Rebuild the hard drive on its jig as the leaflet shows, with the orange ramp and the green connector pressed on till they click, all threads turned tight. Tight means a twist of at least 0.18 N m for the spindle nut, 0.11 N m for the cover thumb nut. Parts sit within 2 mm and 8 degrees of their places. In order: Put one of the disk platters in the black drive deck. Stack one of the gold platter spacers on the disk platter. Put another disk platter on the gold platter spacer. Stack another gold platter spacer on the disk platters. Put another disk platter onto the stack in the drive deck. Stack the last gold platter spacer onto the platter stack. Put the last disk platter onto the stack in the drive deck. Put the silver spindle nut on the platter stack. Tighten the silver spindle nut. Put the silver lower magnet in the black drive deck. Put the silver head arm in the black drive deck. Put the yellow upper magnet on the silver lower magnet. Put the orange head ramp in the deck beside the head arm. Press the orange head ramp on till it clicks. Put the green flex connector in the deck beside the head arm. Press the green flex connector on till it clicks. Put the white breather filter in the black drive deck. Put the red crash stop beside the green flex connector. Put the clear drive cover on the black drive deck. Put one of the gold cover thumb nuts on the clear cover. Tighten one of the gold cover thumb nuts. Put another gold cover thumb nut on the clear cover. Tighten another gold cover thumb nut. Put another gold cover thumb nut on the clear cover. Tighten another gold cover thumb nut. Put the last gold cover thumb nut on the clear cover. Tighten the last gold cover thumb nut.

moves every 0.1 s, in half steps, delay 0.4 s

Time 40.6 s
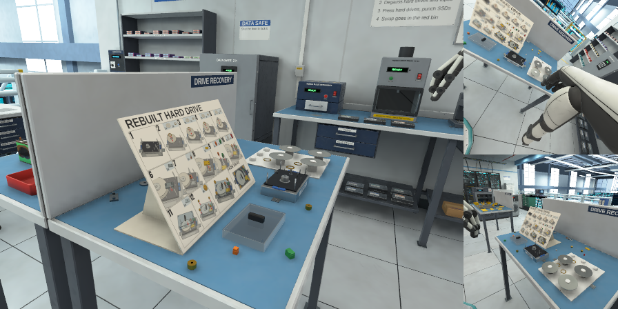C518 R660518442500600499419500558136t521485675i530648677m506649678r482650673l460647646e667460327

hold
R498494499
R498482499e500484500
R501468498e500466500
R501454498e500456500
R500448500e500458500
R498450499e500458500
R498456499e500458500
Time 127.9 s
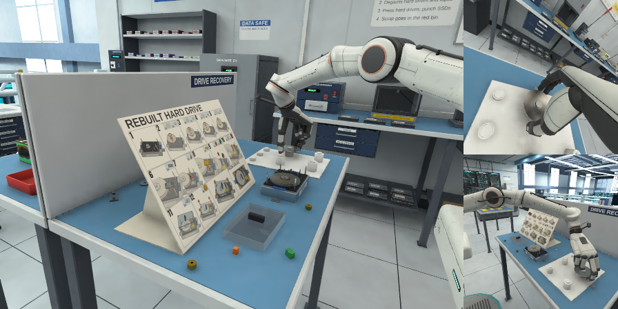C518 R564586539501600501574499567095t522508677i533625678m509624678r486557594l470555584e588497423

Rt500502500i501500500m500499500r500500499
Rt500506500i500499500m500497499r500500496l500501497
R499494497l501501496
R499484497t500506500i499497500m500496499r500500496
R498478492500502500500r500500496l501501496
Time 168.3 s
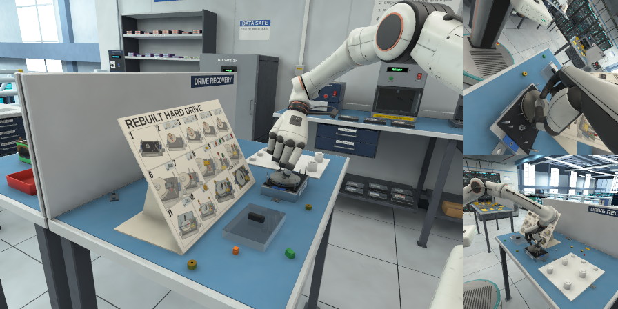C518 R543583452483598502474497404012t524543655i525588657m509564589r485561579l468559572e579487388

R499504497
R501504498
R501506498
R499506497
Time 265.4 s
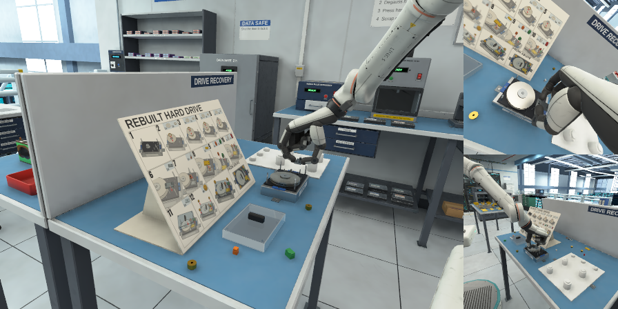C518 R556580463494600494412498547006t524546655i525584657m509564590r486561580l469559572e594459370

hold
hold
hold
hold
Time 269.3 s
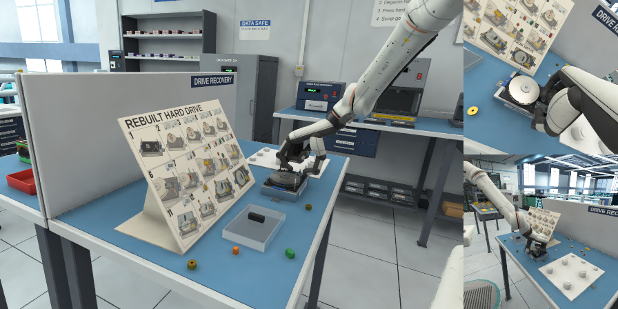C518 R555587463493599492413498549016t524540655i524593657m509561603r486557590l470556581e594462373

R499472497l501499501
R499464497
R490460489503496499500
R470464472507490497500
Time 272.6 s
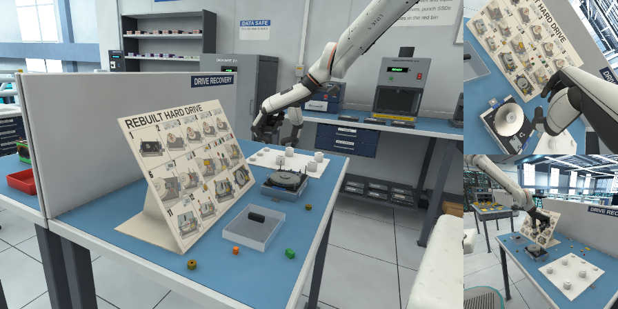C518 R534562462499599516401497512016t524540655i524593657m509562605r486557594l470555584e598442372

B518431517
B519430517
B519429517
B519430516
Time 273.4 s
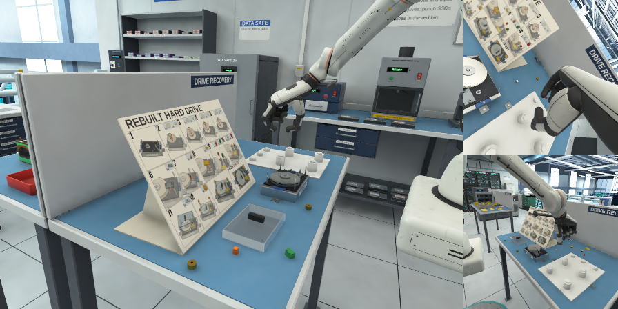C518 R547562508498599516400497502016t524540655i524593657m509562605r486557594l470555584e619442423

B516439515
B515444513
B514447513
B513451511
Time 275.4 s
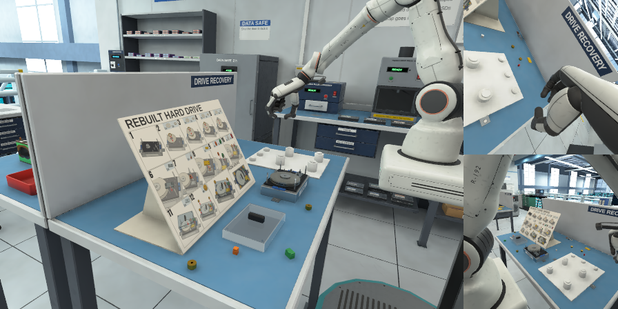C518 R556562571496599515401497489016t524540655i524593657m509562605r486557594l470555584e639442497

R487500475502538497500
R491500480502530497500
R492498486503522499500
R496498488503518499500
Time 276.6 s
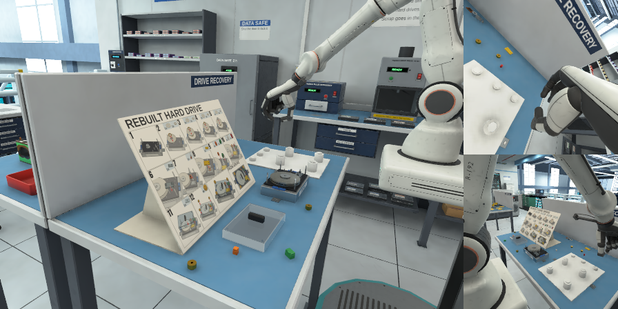C518 R551563561510598515412501547016t524540655i524593657m509562605r486557594l470555584e640438483

R495500490501520498500
R496500488501522498500
R493500489501522498500
R492500486501522498500
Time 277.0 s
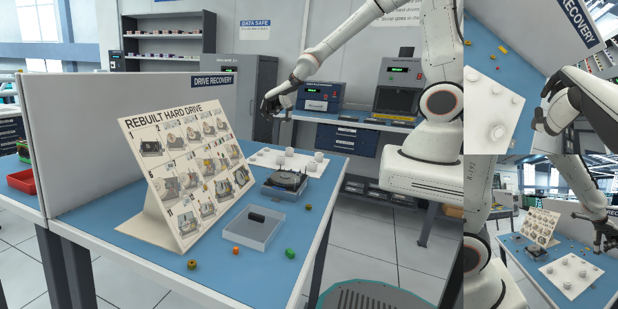C518 R550564558512598514418502558016t524540655i524593657m509562605r486557594l470555584e638438482

R488504478499538497500
R482506468499558497500
R475506461500570496500
R474508458501572494500
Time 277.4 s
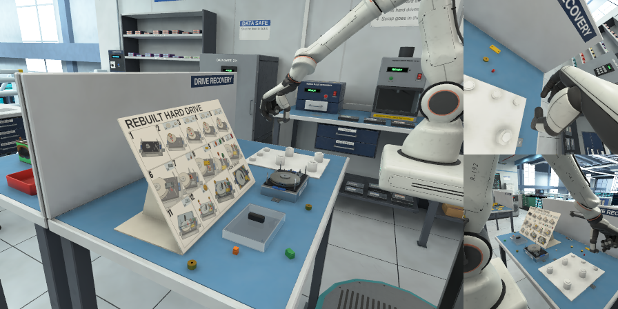C518 R549564556516598512429503570016t524540655i524593657m509562605r486557594l470555584e636439481

R475510461500570493500
R477510462500572493500
R477512462497572493500
R478512460495570492500
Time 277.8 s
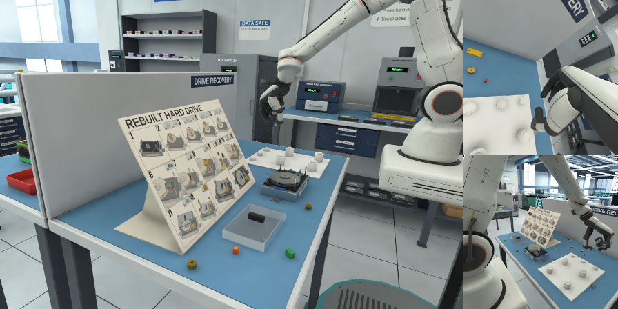C518 R545565549521598504466503594016t524540655i524593657m509562605r486557594l470555584e628441481

R476512459495570492500
R475512461493572493500
R474514463492572495500
R473514464492572495500
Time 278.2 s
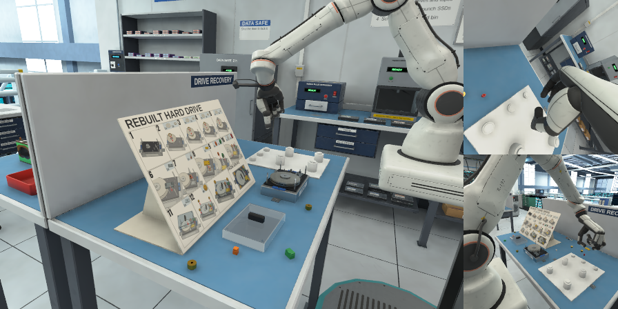C518 R539567540523597492519503598016t524540655i524593657m509562605r486557594l470555584e611450482

R473514464489570495500
R470514465488570497500
R466514467486572496500
R463514468485570498500
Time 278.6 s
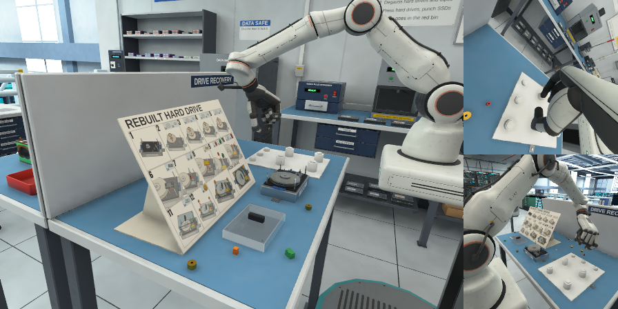C518 R532570530518596477573503569016t524540655i524593657m509562605r486557594l470555584e592469488

R461514469484570499500
R458514469483572501500
R456512473483566504500
R456510475482560506500
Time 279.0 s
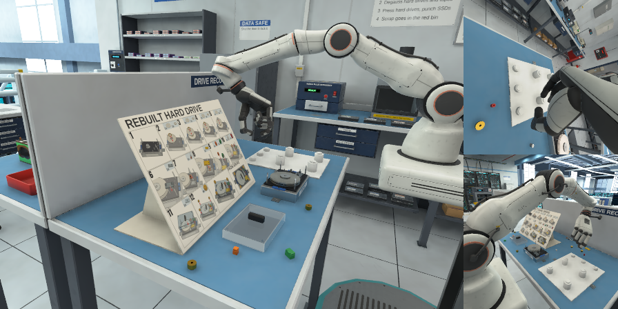C518 R524573522505593465598503522016t524540655i524593657m509562605r486557594l470555584e584486495

R454508479484558507500
R451510481483558508500
R449510480484558511500
R445508482485556512500
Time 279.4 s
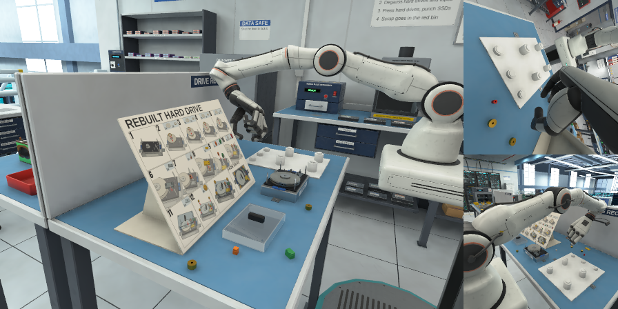C518 R513576515486590459596502472016t524540655i524593657m509562605r486557594l470555584e582498502

R437506480486558515500
R432510481487562518500
R426512480487566520500
R421512479488566523500
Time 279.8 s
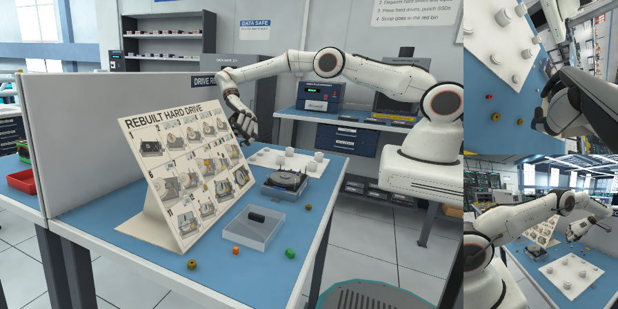C518 R503579510468586460579501439016t524540655i524593657m509562605r486557594l470555584e584498505

R418514480491566525500
R417514482494564525500
R420514481497562524500
R423514483501558522500
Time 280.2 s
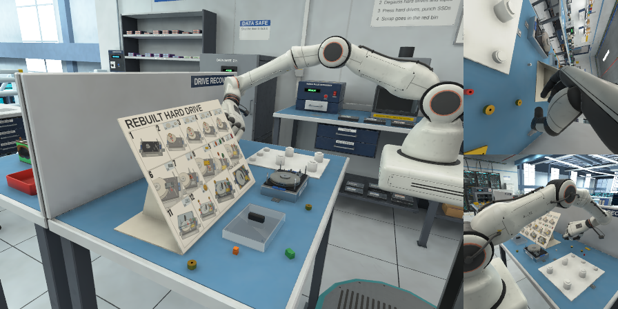C518 R486582506445579473543499410016t524540655i524593657m509562605r486557594l470555584e587490505

R431516486502552520500
R435518488503548518500
R441518489504542517500
R451516491505536515500
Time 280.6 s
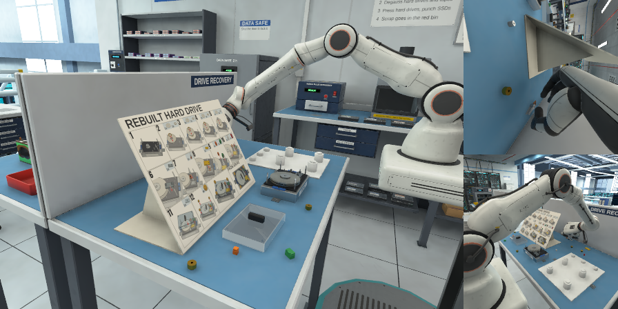C518 R467586502429570499499498400016t524540655i524593657m509562605r486557594l470555584e588482500

R465514495505526510500
R486506500506514506500
hold
hold
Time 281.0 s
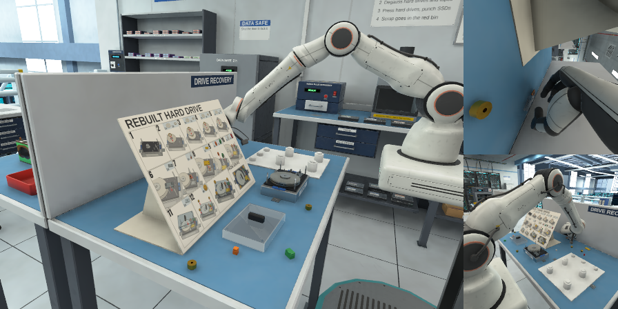C518 R452590500426563524467497406016t524540655i524593657m509562605r486557594l470555584e585481492

hold
R502498501499500502500
R502498501
hold
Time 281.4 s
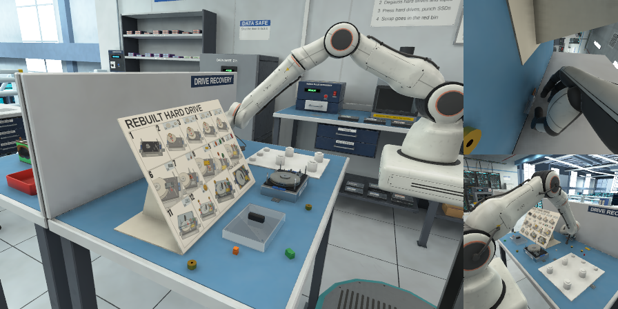C518 R449591499427560532458498409016t524540655i524593657m509562605r486557594l470555584e583482488

hold
hold
hold
R505498503
hold
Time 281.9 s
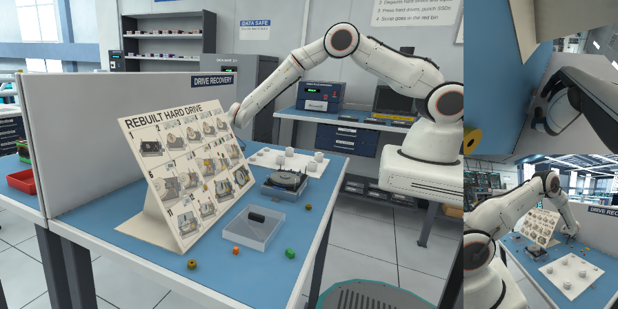C518 R449591499426559532459498409016t524540655i524593657m509562605r486557594l470555584e583482488

hold
R503496502
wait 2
R498500503
R492502505502500501500
R492504505502500504500
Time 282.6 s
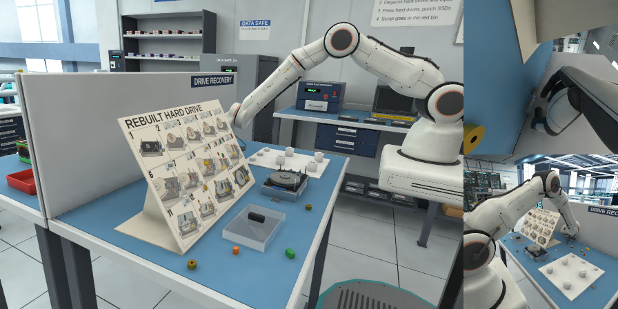C518 R449591500426559532459498409016t524540655i524593657m509562605r486557594l470555584e583482488

R495504504
R499508502
R502510501
R502512501
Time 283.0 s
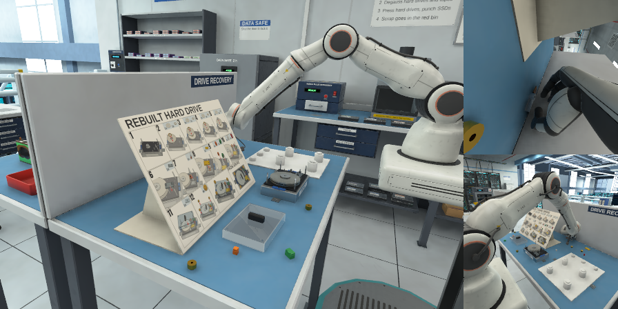C518 R448592501426559533459498409016t524540655i524593657m509562605r486557594l470555584e583483489

R502510501
hold
R503500499
hold
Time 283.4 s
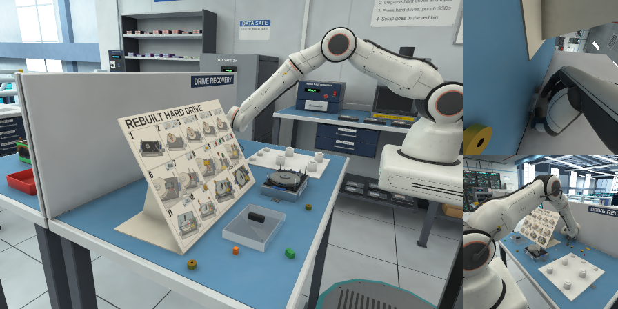C518 R447595501425558533459498409016t524540655i524593657m509562605r486557594l470555584e582486489

hold
hold
R508496498
R515496495
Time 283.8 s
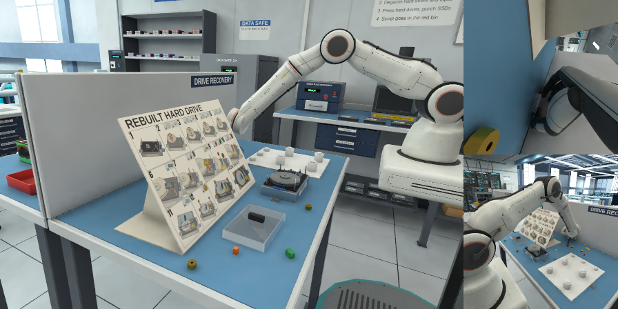C518 R447596501425558533459498409016t524540655i524593657m509562605r486557594l470555584e581487489

R521496492498496499500
R524498491499492497500
R529498492499486494500
R532498494497484493500
R533498497497482493500
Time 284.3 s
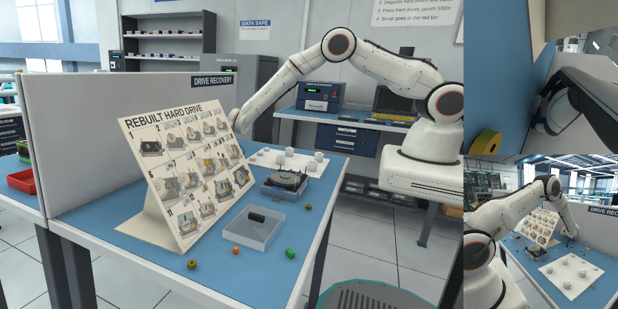C518 R449596500425558532459498409016t524540655i524593657m509562605r486557594l470555584e582486489

R534500498497482493500
R536500499496482491500
R535500501496482491500
R534498502498482492500
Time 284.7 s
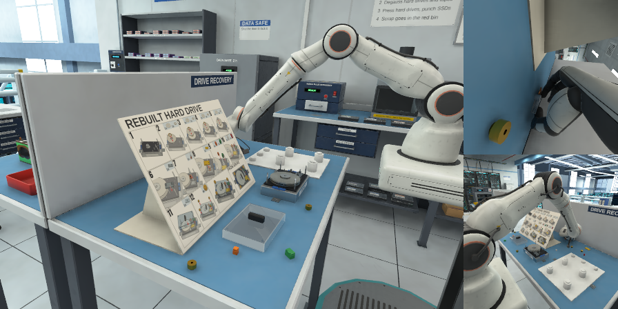C518 R455596498424561524468498405016t524540655i524593657m509562605r486557594l470555584e584483490

R533498504497482493500
R527496502497484493500
R522498502499488494500
R513498501
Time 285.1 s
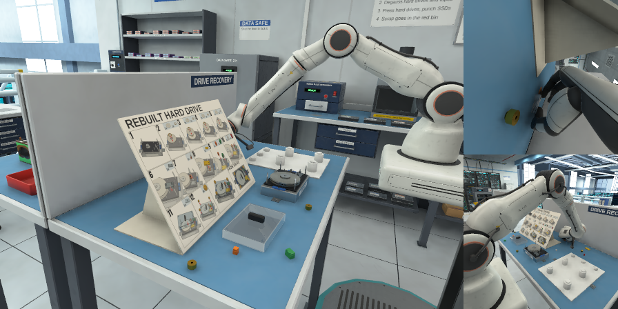C518 R463596497425566512483498402016t524540655i524593657m509562605r486557594l470555584e586482494

R506498501499498497500
hold
hold
hold
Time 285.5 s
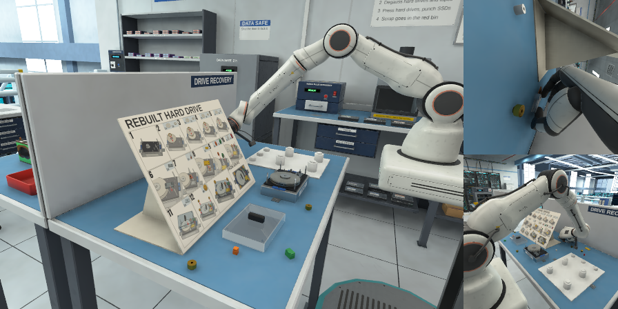C518 R467596497427568505491498400016t524540655i524593657m509562605r486557594l470555584e586482496

hold
R497496501t500501499i500499499
R494490501t500503498i500496498r500500499
R499478502t500502500i500497500r499500500
R507468500500496500500t500501500i500499500r499500500
R525462501500484496500t501505499i501495499m500500497r500500497l500501498
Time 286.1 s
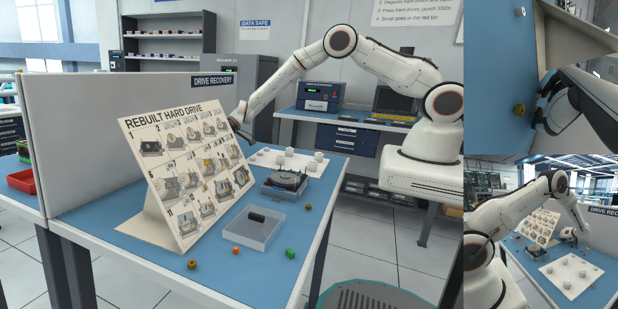C518 R467596497428569504491497400016t524540655i524593657m509562605r486557594l470555584e587482497

R543462503501470491500t500503500i500498500m500500501r501500500l500501500
R561460505501456487500t500502499i500496499m500500499r500500499l501500500
R574460506502444482500t500499501i500501501m500500502r500500502l501500502
R578460504504436479500t500501499i500497499r499500500l501500500
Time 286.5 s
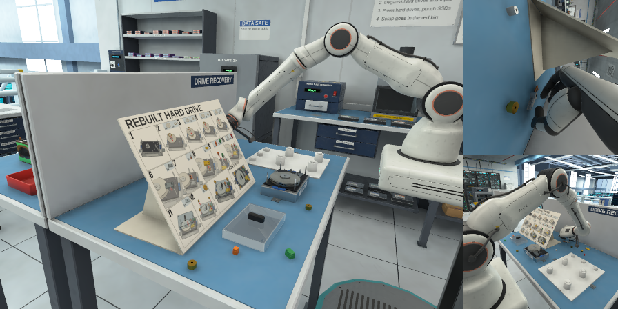C518 R467593497427569504493497400013t524542654i525591656m509562605r485557594l470555584e587481496

R577462501507432478500t500500501i500501501r500500501l500500501
R571466499511432479500
R563468497514432478500t500499501
R551474494514438481500
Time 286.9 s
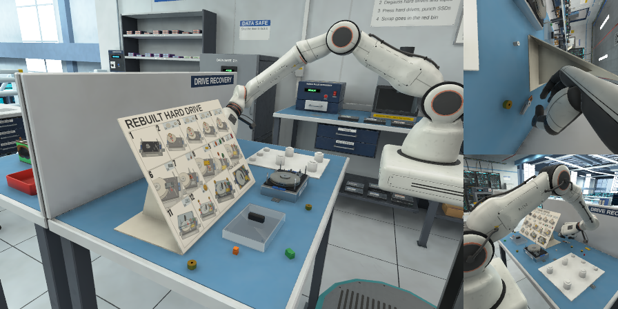C518 R479584496435574483523499403008t524545654i525588656m509562604r486557593l470556584e589480500

R543478491517440484500
R539482491517440487500
R531484491516442489500
R529484492517442492500
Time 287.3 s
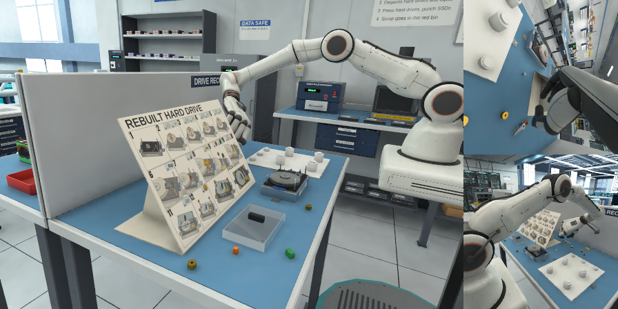C518 R496577496459584463567500426009t524545654i525588657m509562605r486557594l470556585e586487500

R527486491519438495500
R526488493520434498500
R523488493519430500500
R520488498520428503500
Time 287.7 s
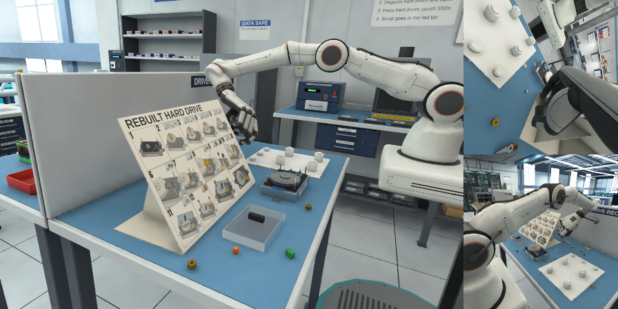C518 R505573495483590461593501462009t524545655i525589657m509562605r486557594l470556585e580494494

R515490502517428506500
R511492505516428508500
R507494507514428508500
R504496509513428510500
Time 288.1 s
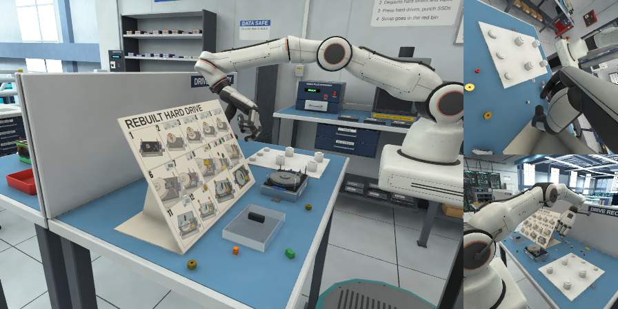C518 R510570495499595469599504510009t524545655i525589657m509562605r486557594l470556585e578491484

R498498511509430512500
R494500510506428513500
R490502513506426513500
R486506510504428512500
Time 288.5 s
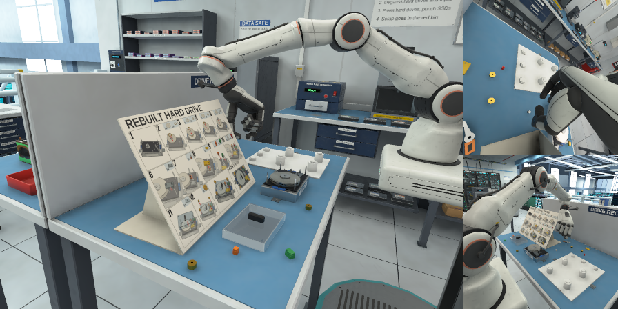C518 R512569496507598481580506560009t524545655i525589657m509562605r486557594l470556585e584476474

R480508506504428509500
R475510503504428509500
R471512498502428508500
R467516496500426507500
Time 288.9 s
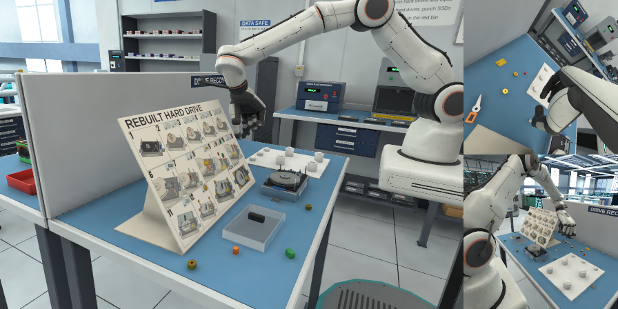C518 R510570499506599489536508593009t524545655i525589657m509562605r486557594l470556585e595462469

R463518496500428507500
R458520495503426507500
R458520492503428507500
R459522494500430507500
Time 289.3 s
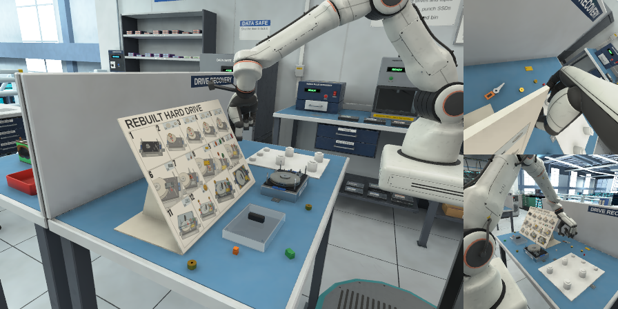C518 R504572500506600493483508598009t524545655i525589657m509562605r486557594l470556585e602455468

R465520495500440507500
R473516498500450507500
R474514496499454506500
R477512500499462506500
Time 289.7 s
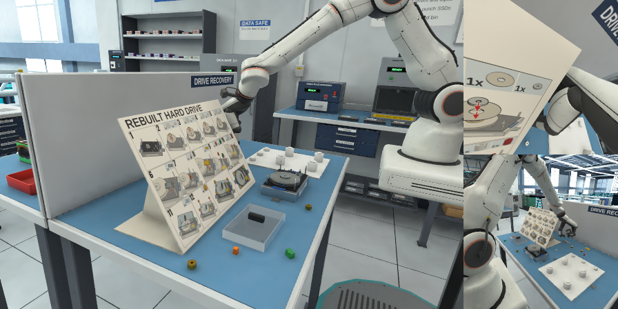C518 R495577499507600498434506575009t524545655i525589657m509562605r486557594l470556585e603454471

R483510501500470504500
R487510502500474504500
R487508502500476504500
R487510502500476504500
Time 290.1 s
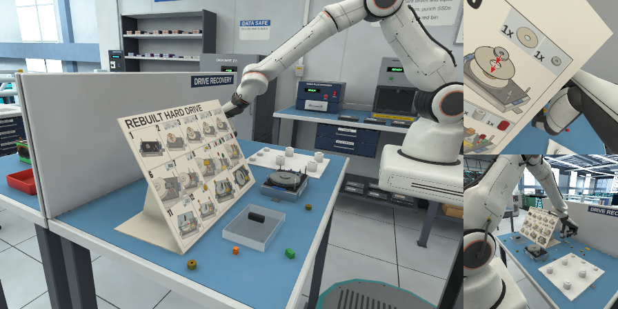C518 R488582497505600500409505542009t524545655i525589657m509562605r486557594l470556585e601456475

R487510502498476503500
R487510502498474503500
R487510499498474503500
R487510499497474505500
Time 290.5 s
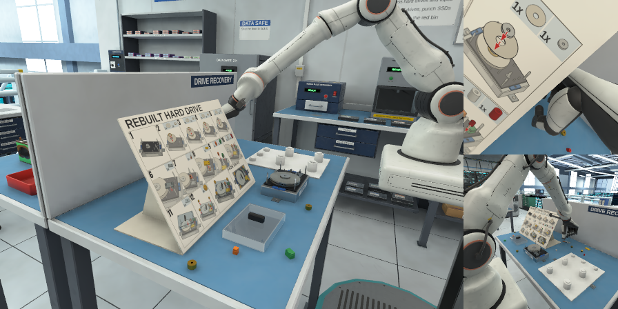C518 R484584497503600501402503522009t524545655i525589657m509562605r486557594l470556585e599459478

R486510500497474505500
R485514502500474504500
R483520501500468504500
R483520501497466505500
